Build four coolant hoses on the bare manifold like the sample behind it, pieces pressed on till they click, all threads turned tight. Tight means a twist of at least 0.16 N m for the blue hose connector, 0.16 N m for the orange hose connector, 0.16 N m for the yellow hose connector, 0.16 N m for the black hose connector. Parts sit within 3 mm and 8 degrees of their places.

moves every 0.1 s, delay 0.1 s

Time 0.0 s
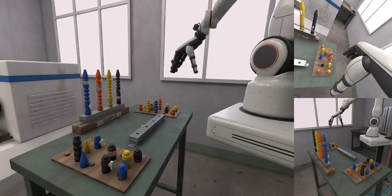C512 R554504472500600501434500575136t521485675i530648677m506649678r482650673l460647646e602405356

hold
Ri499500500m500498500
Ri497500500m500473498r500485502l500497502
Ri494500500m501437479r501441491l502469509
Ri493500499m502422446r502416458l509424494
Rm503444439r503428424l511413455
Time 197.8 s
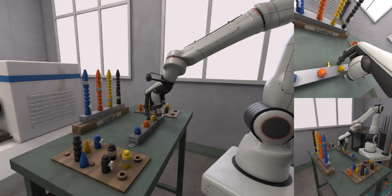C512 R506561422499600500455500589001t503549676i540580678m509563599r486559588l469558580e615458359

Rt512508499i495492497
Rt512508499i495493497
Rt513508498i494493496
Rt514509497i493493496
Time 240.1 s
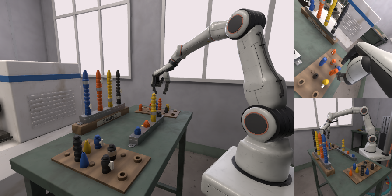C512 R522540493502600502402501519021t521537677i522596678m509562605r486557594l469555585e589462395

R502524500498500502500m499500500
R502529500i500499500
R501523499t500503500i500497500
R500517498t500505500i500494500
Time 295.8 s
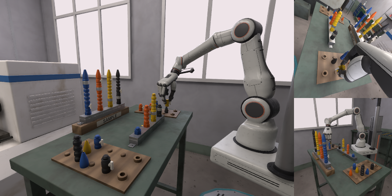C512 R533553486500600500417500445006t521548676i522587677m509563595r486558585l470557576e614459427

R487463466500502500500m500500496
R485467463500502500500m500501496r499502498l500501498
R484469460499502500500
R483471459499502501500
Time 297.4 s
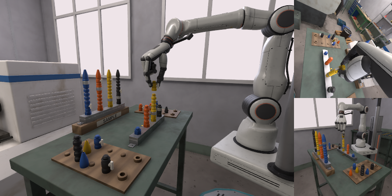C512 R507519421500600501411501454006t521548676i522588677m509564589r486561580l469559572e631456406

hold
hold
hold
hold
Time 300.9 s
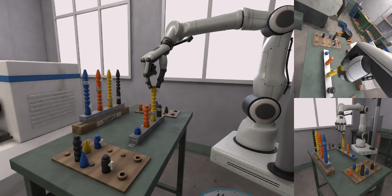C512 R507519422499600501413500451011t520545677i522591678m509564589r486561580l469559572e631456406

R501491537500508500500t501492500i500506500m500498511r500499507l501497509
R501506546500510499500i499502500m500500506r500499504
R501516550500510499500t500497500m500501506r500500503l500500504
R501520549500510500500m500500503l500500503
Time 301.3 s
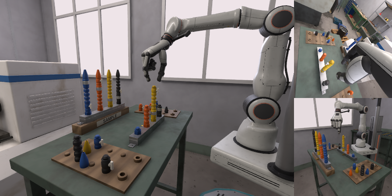C512 R507514436500600500408500461022t521537677i522598678m509562599r486559587l469556580e628456407

R501523547500511500500i500499500m499500503r500500503
R502525546501511500500m499500503r500500503
R502526545501510500500m500500503r500500503l501500502
R502527545502511500500m500500503
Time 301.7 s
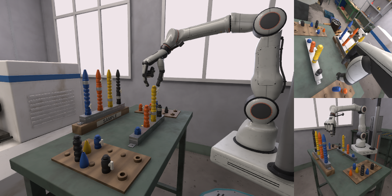C512 R507523454500600499403500474023t521536677i521598678m509562602r486558590l469556583e622456411

R501528544502511500500r500499502
R501530544501511500500
R501530542501510501500
R501530540502510501500
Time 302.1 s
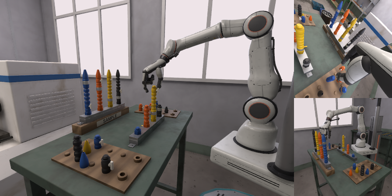C512 R506536476501600499400500492023t521536677i521598678m509562605r486557593l470556585e616457417

R501528531502509501500
R501524521501507500500
R501514510501504500500
hold
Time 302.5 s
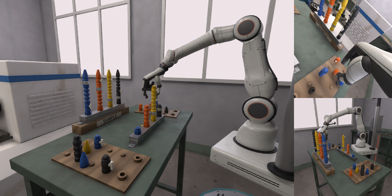C512 R506548490500600499400500505023t521536677i521598678m509562605r486557594l470556585e611459424

R502500499
hold
R501502499
R500512499
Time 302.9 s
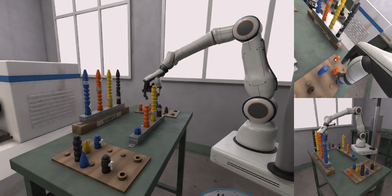C512 R506550491500600500400500506023t521536677i521598678m509562605r486557594l470556585e611459424

R501524499501500501500
R501528499
R501524499t500503500i500498500
R501517499500500500500t500505500i500496500
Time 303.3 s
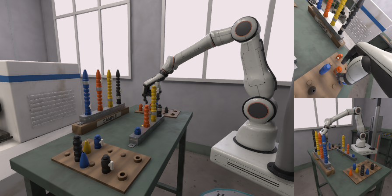C512 R506557490500600501400500506023t521536677i521598678m509562605r486557594l470556585e610460425

R501511500t500505500i500496500
R501505500t500505500i500496500
Rt500505500i500496500
Ri500496500
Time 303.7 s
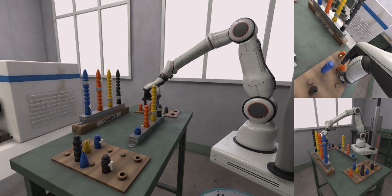C512 R506564490500600501400500506015t522541677i522594678m509562605r486557594l470556585e608460426

Rt500504500i500495500
R501499499t500504500i500495500
Rt500502499i500498499
Rt500508498i500493498m500500498r500500498l500500498
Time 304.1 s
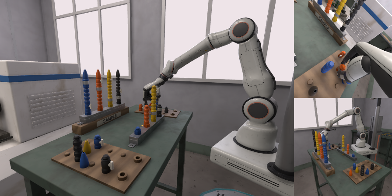C512 R506564490500600501400500506010t522545677i522590679m509562605r486557594l470556585e608460426

Rt501513496i502488496m500499495r500500496l501500496
Rt501515496i502486496r500500496
Rt501515496i502486496m500500495r500500496l501501496
Rm500500495r500500496l501501496
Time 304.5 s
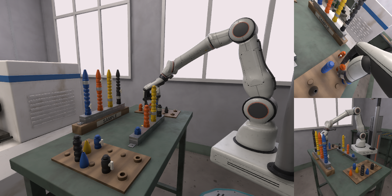C512 R506564490500600501400500506008t522546676i522589678m509561601r486557590l470556582e608460426

Rr500500496
Rm500500496r500501496l500501497
R501498499m500500496r499501496l500501497
hold
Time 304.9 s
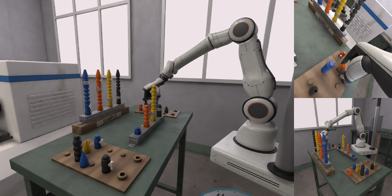C512 R506564490500600501400500506008t521546677i522589678m509562596r486557585l470558577e608460426

Rm500500496r499501496l500501497
hold
Rm500501497r500502498l500501497
R500492499
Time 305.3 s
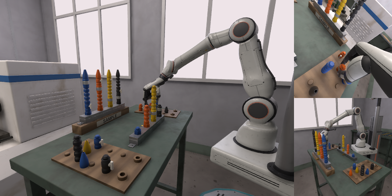C512 R506564490500600501400500506008t521546677i522589678m509562591r486558581l469559574e608460426

R499480499m500502498r500502499
R493469494
R482466486
R472466478
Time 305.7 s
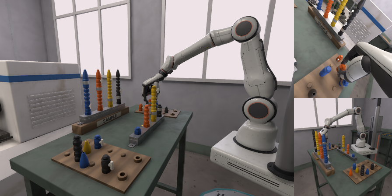C512 R504555488499600501400499506009t521546677i522589678m509564589r486560580l469559572e610459424

R469470472
R470474467
R473477463
R475478460
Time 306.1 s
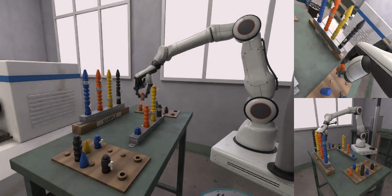C512 R492544477500600501400500506009t521546677i522589678m509564589r486560580l469559572e608459421

R479480457
R483482455
R487484453
R492484451
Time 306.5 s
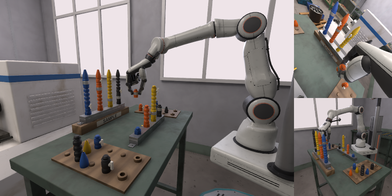C512 R482534456500600501400500506009t521546677i522589678m509564589r486560580l469559572e609459417

R498486451
R503488450
R507490450
R513491450
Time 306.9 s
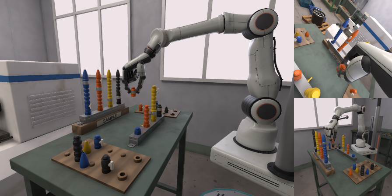C512 R481529434499600502400499506009t521546677i522589678m509564589r486560580l469559572e614457411

R518493452
R522496455
R526499457
R527503463
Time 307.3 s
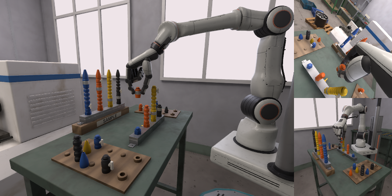C512 R488527416499600502400499506009t521546677i522589678m509564589r486560580l469559572e625456408

R523507473
R516508484
R508504494
hold
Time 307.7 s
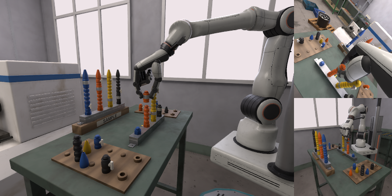C512 R498530403499600501400499506009t521546677i522589678m509564589r486560580l469559572e635457408

R500500501499500499500
hold
R501502502t502518494i502484495r499501499
R501507502499500499500i503483495
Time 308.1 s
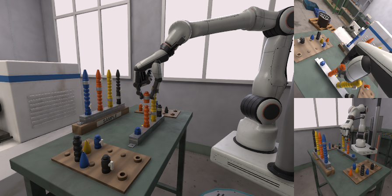C512 R498530403500600501400500506009t521546677i522589678m509564589r486560580l469559572e635457408

R501510502
R501508502i503482495
R501505501
R501504501
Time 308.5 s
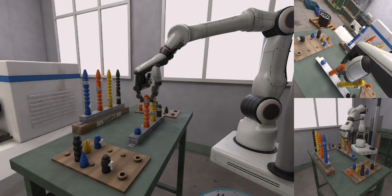C512 R498534404501600500400501506008t521547676i522589678m509564589r485561579l469559572e634456408

R501503500t501509498i501491498
R501502501t500499500i500500499
R501500501i500501500
R501499501t500499500i500502500
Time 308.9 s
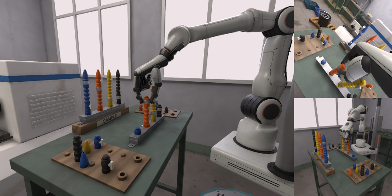C512 R498535404501600500400501506010t521545676i522590678m509564589r485561579l469559572e634456408

R501494500t500499500i500502500
R501486500t500498500i500502500
R500480501t500506499i500493499m499498515r501496513l501496512
R499479501t501513497i501486497m500498511r501497510l501497509
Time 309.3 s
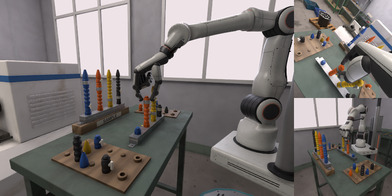C512 R498531403500600500400501506013t521544676i522593678m509564589r485561579l469559572e634457408

R498483501t502519495i503481495m500500505r500499504l501499503
Rt500499501i500501501m500500506r500500505l501500504
Ri499507502
Rt499498501i499501501m500500503r500500503l500499503
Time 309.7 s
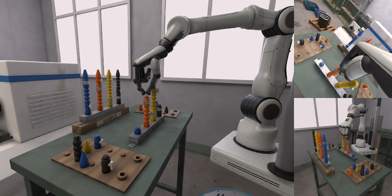C512 R497526404501600500400501506000t522555674i523582676m509561601r486557590l470556581e634456408

R501499501t500500501i500499501m500501502r500500502l500500502
Rt500503501i500499501
Rt500501501i500500501
Rt500503500i500496500
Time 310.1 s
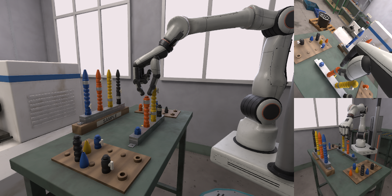C512 R497526404501600500400501506000t522553677i523584678m509562605r486557594l470556585e634456408

Rt500505500
Ri500496500
Rt500504500i501496500
Ri501496500
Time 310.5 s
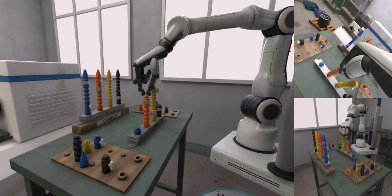C512 R497526404501600500400501506000t522557677i523579678m509562605r486557594l470556585e634456408

Ri501495500
Rt500502499i500498499
Rt500510497i501491497m500500497r500500497l500500497
Rt500505499i500496499m500499495r500500496l501500496
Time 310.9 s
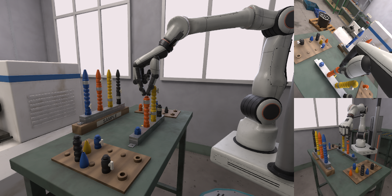C512 R497526404501600500400501506000t522558677i524576679m509562605r486557594l470556585e634456408

Rr500500496
Rm500500495r500500496l501501496
Rt501505498m500500496r500501496
Rm500501497r499501497
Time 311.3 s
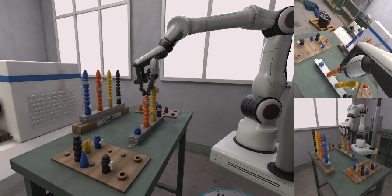C512 R497526404501600500400501506000t521559677i523576679m509562599r486557588l470556580e634456408

R501500501t500505498r499501498
Rl500500499
Rt500504499
R501499501i501497499
hold
R501501501
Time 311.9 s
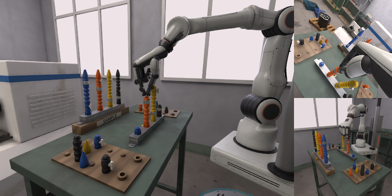C512 R497526404501600500400501506000t521558677i523576679m509562597r486558586l470557578e634456408

R501503500
R501506500
R501508500t501507498i501494498r500501500l501500501
R502511500
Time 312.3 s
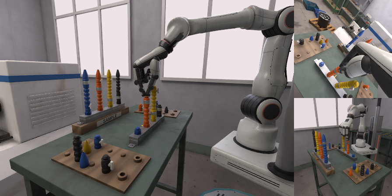C512 R497527404500600500400500506000t521559676i524576679m509562597r486558586l470557578e634456408

R501513500m500500501r500500501
R501516500
R501518501t501506498i501492497r500500501
hold
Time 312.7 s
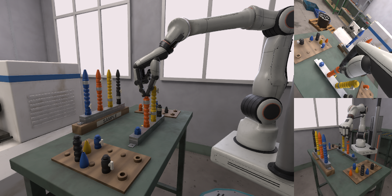C512 R497527404500600500400500506000t521560676i524577679m509562598r486558587l470557579e634456408

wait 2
R500510500
R500502500t501506499i501493498m500500501
R497491498t501499500i500499499m500499502r500500502l500500502
R492482494t501487501i499511500m500499505r500500503l500499503
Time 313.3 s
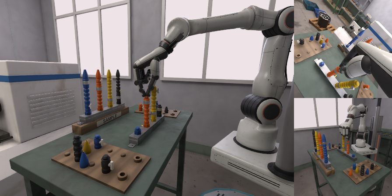C512 R497527404501600500400501506000t521559676i523576678m509562598r486558587l470557579e633457408

R481485484t500479500i498518500m500499505l501498504
R470497475t500480500i498518500m500500503r500500503l501499504
R464507470m500500503r500500503l500500503
R463513469t500496500
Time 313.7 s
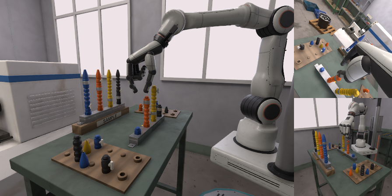C512 R489523397501600500400501506014t521542677i522592678m509561603r486558591l470555583e625456408

R464517470r500499502
R465519471
R465521471
R466522472
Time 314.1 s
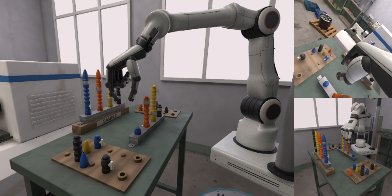C512 R475528385502600500400502506020t521537677i522596678m509561605r486558593l469556585e608458404

R467523472
R467524472
R467526473
R469527475
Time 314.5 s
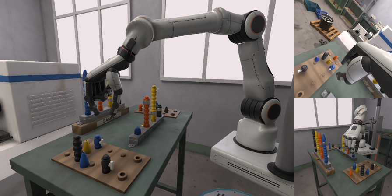C512 R459540371502600500400502506020t521537677i522596678m509561606r486557594l470556585e591464399

R477525481
R485521488
R493512494
R498503498
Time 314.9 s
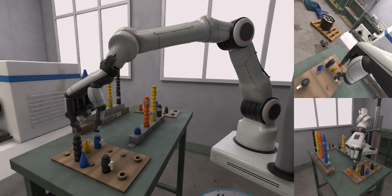C512 R448551362502600500400502506020t521537677i522596678m509561606r486557594l470556585e579471394

hold
hold
R502512501500500501500
R502524500
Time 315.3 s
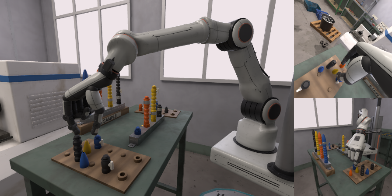C512 R447552361501600500400501506020t521537677i521596678m509561606r486557594l470556585e579472394

R502528500500500501500
R501524500t500503500i500498500
R501516501t500505500i500496500
R501510501t500505500i500496500
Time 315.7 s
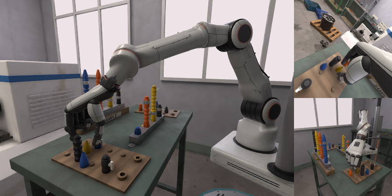C512 R448563361500600500400500506019t521538677i522595678m509561606r486557594l470556585e578473393

R501505501t500505500i500496500
Rt500504500i500495500
R501499500t500504500
Rt500504500i500495500
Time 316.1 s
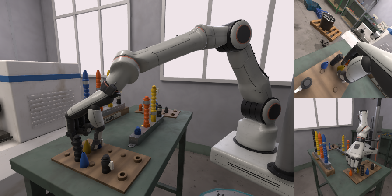C512 R448566361500600500400500506012t521544677i522591678m509561605r486557594l470556585e577473393

Rt500504500i501495500
Rt500500499i500499500
Rt500509497i501491497m500500498r500500498l501500498
Rt502519493i503482493m500499495r500500496l501500496
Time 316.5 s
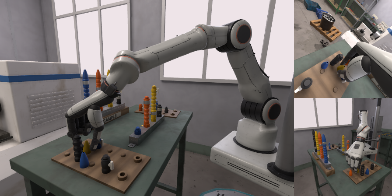C512 R448566361499600500400499506007t522546677i522587679m509561605r486557594l470556585e577473393

Rt502526491i504475490r500500496
Rt503526491i504477491m500500495r500500496l501501496
Rt503525492m500500495r500500496l501501496
Rr500500496
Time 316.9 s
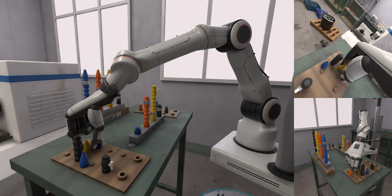C512 R448566361499600500400500506004t521548676i522585677m509561601r486557589l470556581e577473393

R501497500m500500496r500501496l500501497
R501486500m500500496r500501496l500501497
R501472501
R502458502m500500496r499501496l500501497
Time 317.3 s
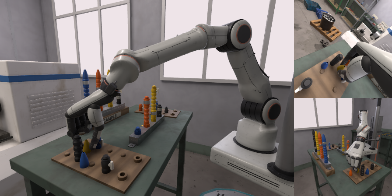C512 R448564361499600500400499506004t521548676i522585677m510561595r486558584l470557576e578473393

R505451504
R510449509m500501497r499502498l500501498
R515451514
R521457519m499502498r500502499l500501499
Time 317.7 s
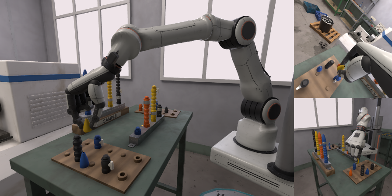C512 R450544363499600500400499506004t521548676i522585677m510562591r486559581l469559573e583469395

R526459524
R530464529501500499500
R532469531
R534473532
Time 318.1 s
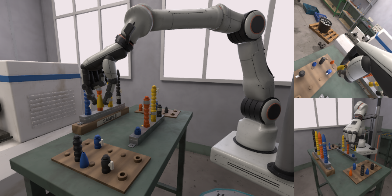C512 R458529372499600500400499506005t521548676i522585677m509564589r486560580l469560573e595463400

R535477533
R536479535
R536482536
R537485535
